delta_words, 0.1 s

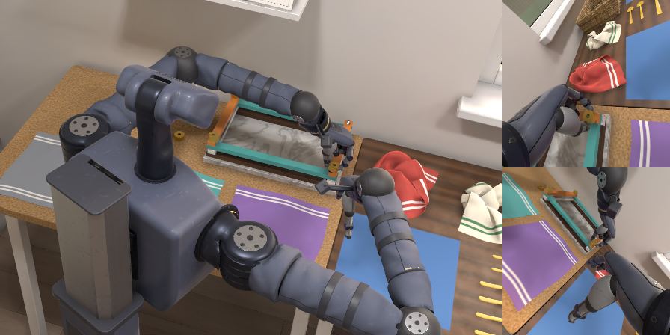R 310 1212 1143, 0 100 0, -4 0 100, 96, tips 15 -12 123, 21 106 124, 4 106 125, -13 107 122, -28 104 102. L 314 1272 1368, 0 100 0, -95 0 -32, 4, tips 3 -33 125, 25 -61 126, 7 -44 71, -10 -41 64, -21 -41 57. Base. Camera 2144, 5 69 72, 100 -8 0

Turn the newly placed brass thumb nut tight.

R right 0 L down 1 away 1 tipaway 0 close 4t496498500i504503500m500500499r500500499l500500500 B500500500
